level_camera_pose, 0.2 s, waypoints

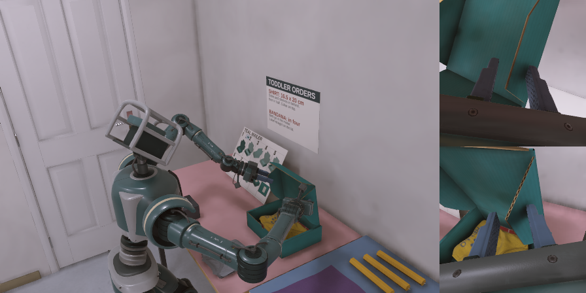R 274 830 1264, 40 34 85, 90 0 -43, 37. L 168 832 1470, 92 34 -18, 19 0 98, 37. Base. Camera 1055, -3 41 91, 100 8 0
R569708566540534585590500457037 L542708617592534482519500598037 B500500500

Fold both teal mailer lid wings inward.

R568708567539534586591500459037 L542708616592534481520500598037
